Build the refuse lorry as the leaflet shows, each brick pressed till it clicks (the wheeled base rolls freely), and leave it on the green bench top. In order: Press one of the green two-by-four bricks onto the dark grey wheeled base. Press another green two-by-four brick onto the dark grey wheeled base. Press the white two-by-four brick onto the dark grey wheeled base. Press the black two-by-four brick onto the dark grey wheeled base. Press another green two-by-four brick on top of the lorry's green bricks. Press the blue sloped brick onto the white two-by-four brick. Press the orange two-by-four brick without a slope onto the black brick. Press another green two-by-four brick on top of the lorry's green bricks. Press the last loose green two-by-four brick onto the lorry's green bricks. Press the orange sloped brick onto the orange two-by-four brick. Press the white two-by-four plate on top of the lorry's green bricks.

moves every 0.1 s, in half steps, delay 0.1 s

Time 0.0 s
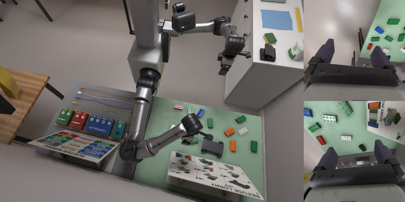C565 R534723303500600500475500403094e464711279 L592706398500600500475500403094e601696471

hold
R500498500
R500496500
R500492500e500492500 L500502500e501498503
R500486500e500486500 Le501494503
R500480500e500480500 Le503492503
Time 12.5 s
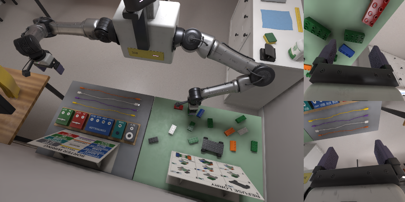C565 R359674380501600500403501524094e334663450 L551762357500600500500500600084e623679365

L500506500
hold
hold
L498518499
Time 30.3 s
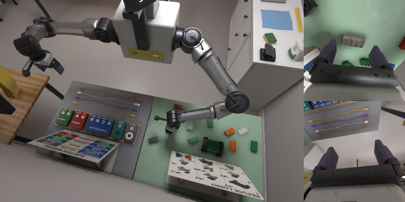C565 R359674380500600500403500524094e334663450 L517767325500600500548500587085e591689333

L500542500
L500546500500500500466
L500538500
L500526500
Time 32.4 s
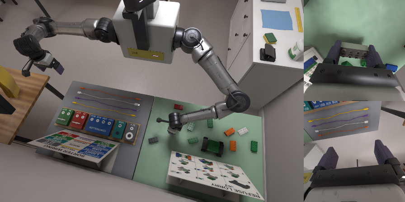C565 R359674380500600500403500524094e334663450 L523767321500600500546500589063e598686337

L592474453500490500500
L592478453500490500500
L594482453500492500500
L594484453500492500500
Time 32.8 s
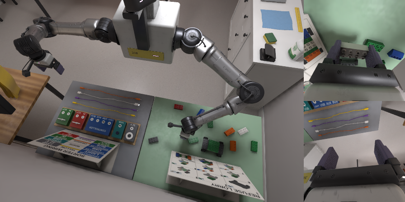C565 R359674380501600500403501524094e334663450 L542762312500600500540500592063e609679345

L592486453500490500500
L585488455500490500500
L574492462
L559498471498494499500
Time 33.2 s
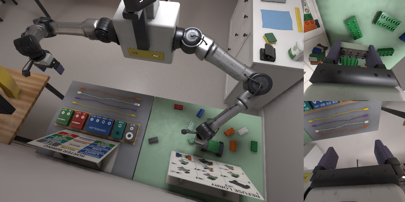C565 R359674380501600500403500524094e334663450 L560759303499600500534500594063e615675351

L536506480e503492503
L518514491
L504514495
L500514500
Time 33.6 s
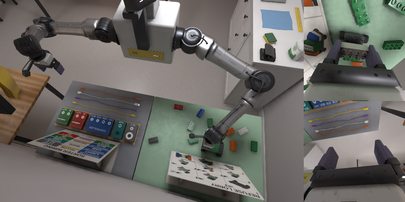C565 R359674380500600500403500524094e334663450 L567761299500600500532500595063e615675352

hold
hold
hold
L502508501
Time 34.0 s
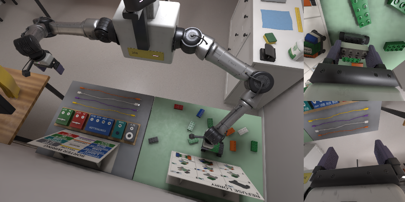C565 R359674380500600500403500524094e334663450 L567762299500600500533500595063e615675351

L500518503
L499524502
L500524500
L501520498
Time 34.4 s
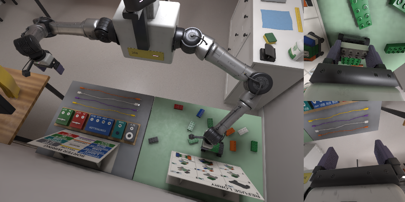C565 R359674380500600500403500524094e334663450 L567766299500600500532500595063e614677350

L503516500
L500512500
L500510500
L499512502
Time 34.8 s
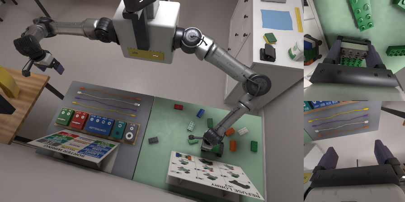C565 R359674380500600500403500524094e334663450 L567769299500600500532500595063e613678350

L500514503
L498520506
L497524507
L495524509502500501500
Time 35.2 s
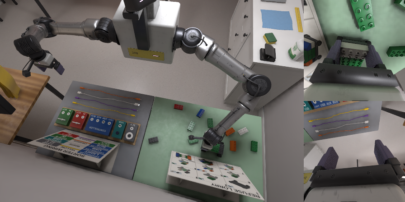C565 R359674380501600500403501524094e334663450 L567770299500600499532501595063e613679350

hold
hold
hold
L500510503500500500518
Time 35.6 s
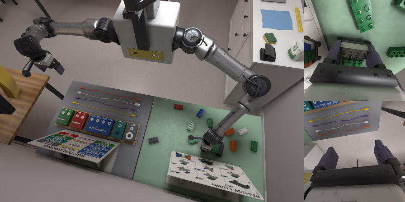C565 R359674380501600500403501524094e334663450 L567770299500600500532500595063e613679350

L502502501500500500522
L500500500
hold
L501500498
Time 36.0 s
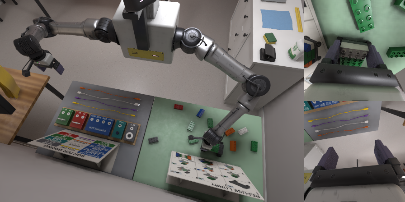C565 R359674380500600500403500524094e334663450 L567770299500600500532500595071e613679350

hold
hold
L500496500
L500480500
L494462501500502500500
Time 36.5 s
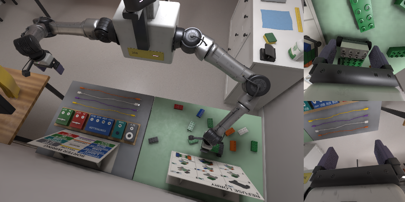C565 R359674380500600500403500524094e334663450 L567769299500600500532500595085e614678350

L472450500500512500500
L443450500500524500500
L412468501500532500500
L395490503500536500500e453504447
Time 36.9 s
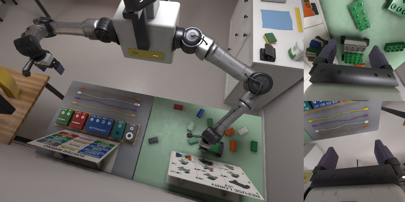C565 R359674380500600500403500524094e334663450 L560760299500600500543500590085e612676348

L390504506502538501500e442510441
L390506506500538500500
L391508508500538500500
L390508509500538500500
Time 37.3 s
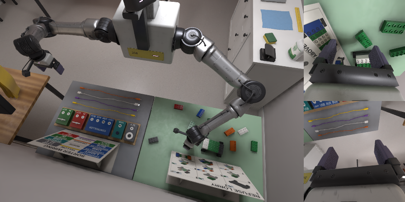C565 R359674380500600500403500524094e334663450 L537760300500600500565500576085e599679336

L390508509500538500500
L389506511500538500500
L390506512500538500500
L392506510500538500500e413510458
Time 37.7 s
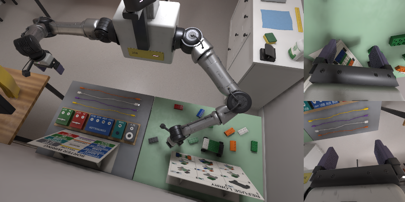C565 R359674380500600500403500524094e334663450 L515762303500600500583500556085e583683327

L393506512500536500500
L399506511500534500500
L413510509502530501500
L430512508500524500500
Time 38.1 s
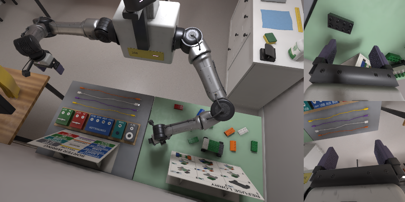C565 R359674380500600500403500524094e334663450 L493763305500600500594500533085e566686320

L458516505500516500500
L480518502500510500500
L496514502
L499504502499502502500
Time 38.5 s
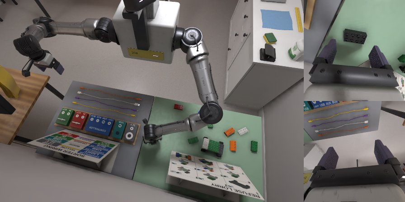C565 R359674380500600500403500524094e334663450 L486766306501600500597499523085e559688319

hold
hold
L503516497
L503534497
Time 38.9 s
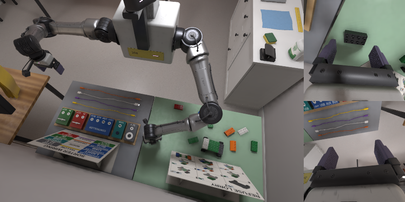C565 R359674380500600500403500524094e334663450 L485766306500600500597500522085e560689320

L503548500500498500500
L500546500500498500466
L501538498
L501526498e492508501
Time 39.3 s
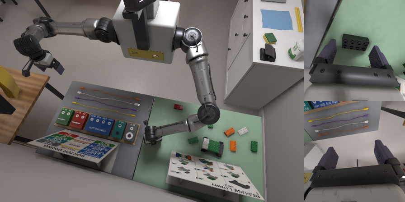C565 R359674380500600500403500524094e334663450 L486776306500600500597500523085e558694321

L500514500
hold
hold
L500500500500500500460
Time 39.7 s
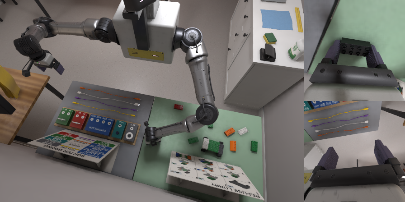C565 R359674380500600500403500524094e334663450 L486778305500600500597500523063e557694321

L500500500500500500490
L500500500500500500490
L500500500500500500490
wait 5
L502478501
L506456499500498500500
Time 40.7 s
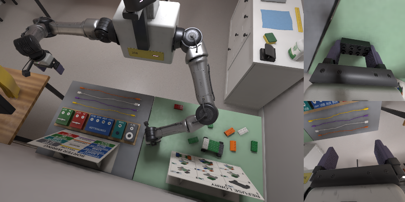C565 R359674380500600500403500524094e334663450 L486777306500600500597500523063e557694321

L528438494500490500500
L556438491501482498500
L586450489500474500500
L602466487500472500500
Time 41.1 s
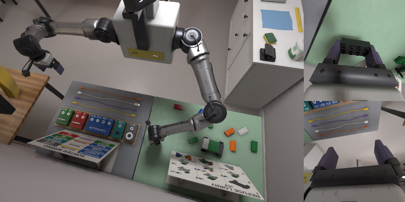C565 R359674380501600500403500524094e334663450 L496765304500600500594500534063e569687321

L612480485500470500500e593474531
L611488484501470498500e588474535
L612492485501470498500e584476539
L612494485500472500500
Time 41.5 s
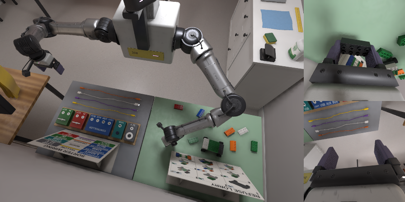C565 R359674380501600500403501524094e334663450 L519762301500600500585500553063e588682328

L614494486500472500500
L612494485500470500500
L612494485500470500500
L612494485500470500500
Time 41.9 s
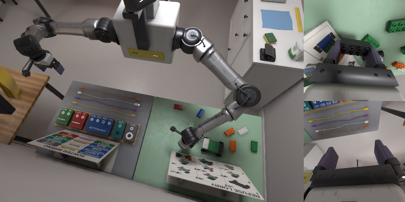C565 R359674380501600500403501524094e334663450 L542760298500600500572500569063e603678339

L612494485500472500500
L613492483500472500500e546478545
L613492483501470498500
L612492482501470498500
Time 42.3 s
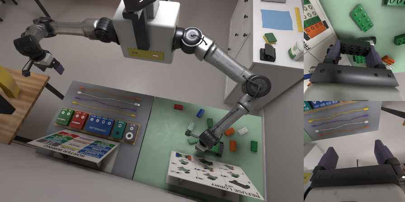C565 R359674380500600500403500524094e334663450 L565759294500600500556500583063e613674348

L609496485500472500500
L605498487498474499500
L594500488498476499500
L576504489500480500500
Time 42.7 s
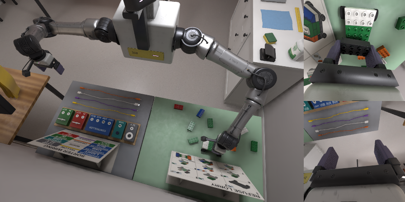C565 R359674380501600500403500524094e334663450 L584758292500600500541500591063e618673354

L547510492500486500500
L521516496500492500500
L506516499
L500514500
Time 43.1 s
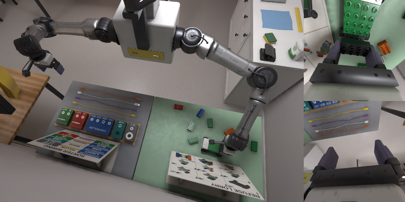C565 R359674380500600500403500524094e334663450 L593761290500600500533500594063e619673356

hold
hold
hold
L503510500500498500500
L503520500
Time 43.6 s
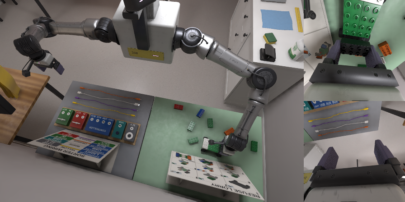C565 R359674380500600500403500524094e334663450 L593762290500600500533500594063e618674356

L501526498
L498524499
L497522500e492502488
L497516500e493500489
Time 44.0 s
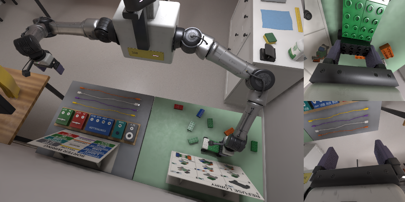C565 R359674380500600500403500524094e334663450 L593767290500600500532500595063e617676354

L500510500
L502510501
L500512503
L499516502
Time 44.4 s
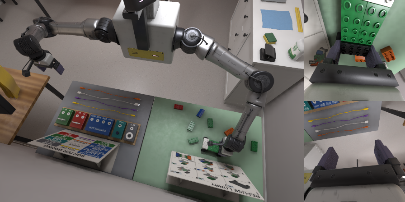C565 R359674380500600500403500524094e334663450 L593769290500600500532500595063e616676353

L496520505
L494526508
hold
hold
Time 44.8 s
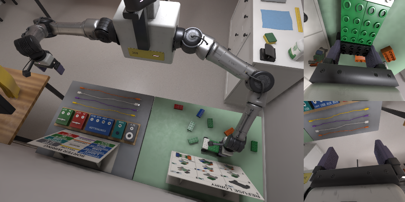C565 R359674380501600500403501524094e334663450 L593770290499600500532500595063e616677353

L498518506
hold
hold
L497518507500500500518
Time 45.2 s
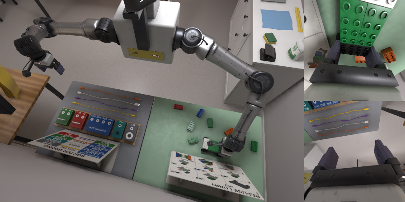C565 R359674380501600500403501524094e334663450 L593770290500600500532500595063e616677353

L499510504
L500502500500500500522
L501500498
hold
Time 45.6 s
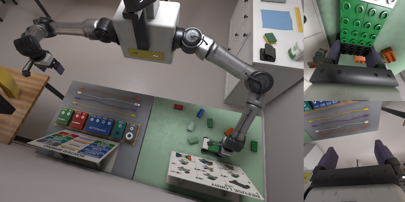C565 R359674380500600500403500524094e334663450 L593770290500600500532500595070e616677353

hold
L500496500
L500482503
L501462506
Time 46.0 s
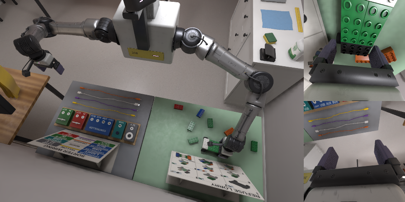C565 R359674380500600500403500524094e334663450 L593770290500600500532500595085e617676354

L502446522500494500500
L502442548500490500500
L499464578500486500500
L494492597500486500500
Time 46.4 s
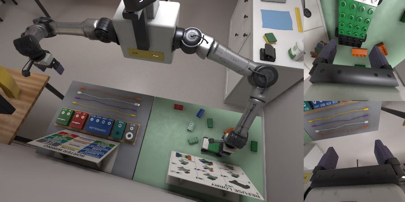C565 R359674380500600500403500524094e334663450 L593759297500600500528500596085e623671363

L482510606502484501500
L472512606502484501500
L465514600502484501500
L465516595500486500500
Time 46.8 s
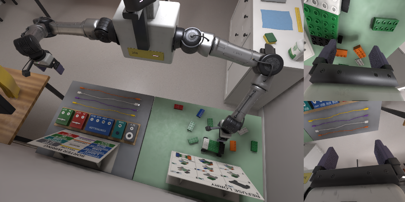C565 R359674380501600500403500524094e334663450 L589760318500600500517501599085e629668374

L469518580500488500500
L474518564502490501500
L484520539503494500500
L492520517500496500500
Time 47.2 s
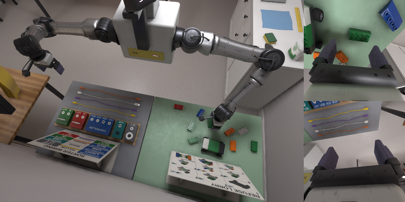C565 R359674380500600500403500524094e334663450 L583764333500600500508500600085e630668378

L496514505500498500500
hold
hold
hold
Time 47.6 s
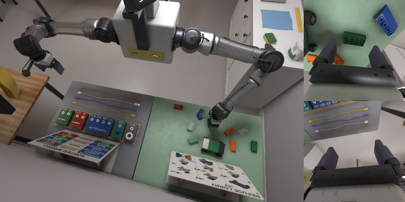C565 R359674380500600500403500524094e334663450 L583766335500600500507500600085e630668377

L501516498
L503534500
L503548500
L500548500500502500466
L500538500
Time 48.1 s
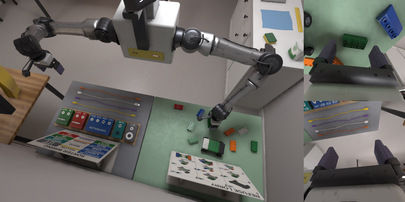C565 R359674380500600500403500524094e334663450 L583773334500600500507500600085e628672373

L500526500
hold
L500504500
hold
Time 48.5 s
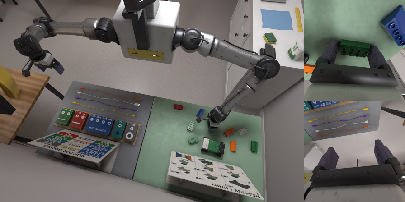C565 R359674380500600500403500524094e334663450 L583778334500600500508500600070e627673371

L500502500500500500460
L500502500500500500490
L500502500500500500490
L500502500500500500490
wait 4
L500484500
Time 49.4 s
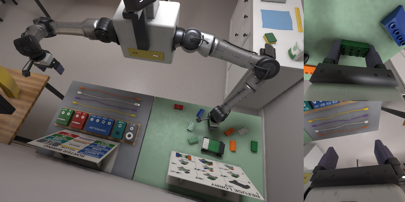C565 R359674380500600500403500524094e334663450 L583778334500600500508500600063e627673371

L500464497
L500444477500504500500
L502438456500508500500
L501442429500512500500
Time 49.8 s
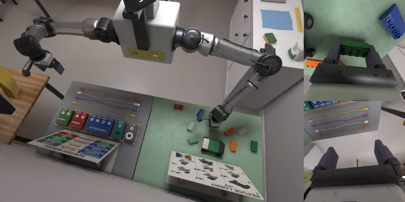C565 R359674381500600500403500524094e334663450 L583768330500600500511500599063e628670374

L501450413500514500500e490496471
L500458405500516500500e483498458
L501462403500516500500
L501470406500516500500
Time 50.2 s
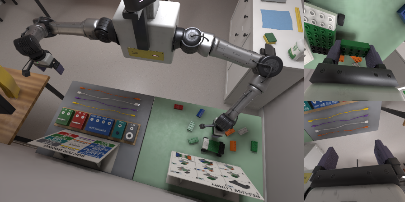C565 R359674380500600500403500524094e334663450 L583760314500600500520500598063e627669369

L502474412500514500500
L500480423498512499500
L500488436498510499500
L500502462
